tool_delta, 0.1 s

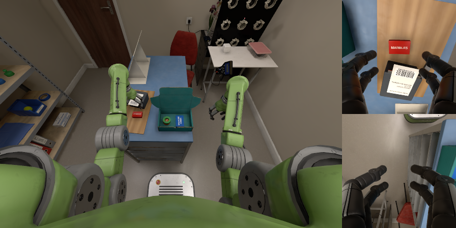R 287 600 370, 0 100 0, -100 0 0, 43, tips 18 -30 146, 18 30 146, -18 30 146, -18 -30 146. L -247 600 452, 0 100 0, -100 0 1, 84, tips 19 50 146, 18 -50 147, -18 -50 146, -18 50 146. Base. Head 0 57. Camera 1571, 0 84 54, 100 0 0

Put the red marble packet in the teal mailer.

R499500500500500500499t500501500i500500500m500500500r500500500 L499500533500500500501t500500500i500500500m500499500r500500500 B500500500
